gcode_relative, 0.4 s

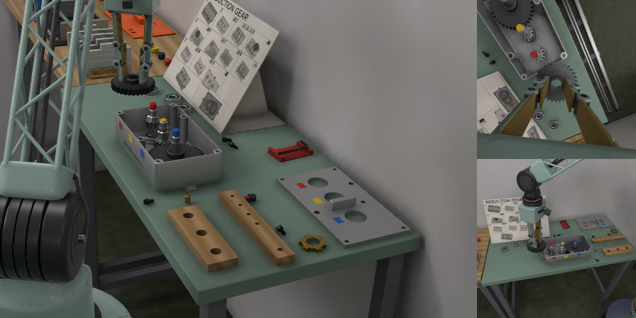R 736 -383 158, 2 0 -100, 57 82 1, 38. Base. Camera -1006 161 869, 80 -39 -46, -41 -91 5

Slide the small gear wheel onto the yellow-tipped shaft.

G91 G1 X-80.6 Y-9.9 Z17.7 A-0.1 B-0.2 C2.8 S0.3
